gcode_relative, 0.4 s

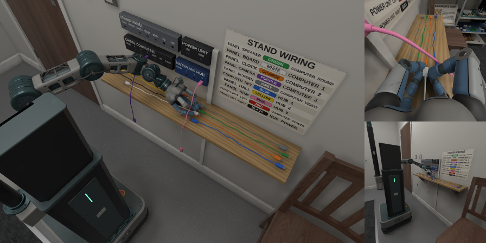R -298 -583 809, -87 -11 -48, 25 75 -62, 16, tips 0 -13 158, 21 0 124, 0 22 160, -22 0 160. Base. Camera -701 50 1693, 36 -49 -80, -80 -60 0

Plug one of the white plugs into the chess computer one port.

G91 G1 X-1.0 Y-0.1 Z-3.5 A0.0 B0.0 C0.0 S11.2
